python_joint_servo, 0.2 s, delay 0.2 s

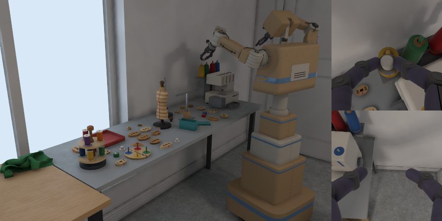R joints 148 54 -109 107 -72 11 -138, 486 -320 480, 68 18 -71, 26 -97 0, 53, tips 0 -35 146, 0 34 146. L joints 114 13 -97 66 -65 -11 -136, 644 143 378, 70 -10 -70, -14 -99 -1, 14, tips 0 16 145, 0 -15 147. Torso joints 483. Base. Camera -1244 1817 721, 79 -54 -30, -57 -82 0
right.servo_j([2.587, 0.948, -1.894, 1.863, -1.248, 0.194, -2.410])
right.gripper.move(0.053)
right.move_thumb(0.000, -0.035, 0.146)
right.move_index(0.000, 0.034, 0.146)
left.servo_j([1.991, 0.235, -1.691, 1.150, -1.141, -0.198, -2.374])
left.gripper.move(0.014)
left.move_thumb(0.000, 0.016, 0.145)
left.move_index(0.000, -0.015, 0.147)
torso.move(0.483)
base.move(0.000, 0.000, 0.000)

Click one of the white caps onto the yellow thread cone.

right.servo_j([2.588, 0.947, -1.893, 1.865, -1.249, 0.195, -2.408])
left.servo_j([1.953, 0.143, -1.748, 0.961, -1.066, -0.171, -2.475])
left.gripper.move(0.000)
left.move_thumb(0.000, 0.003, 0.140)
left.move_index(0.000, 0.009, 0.135)
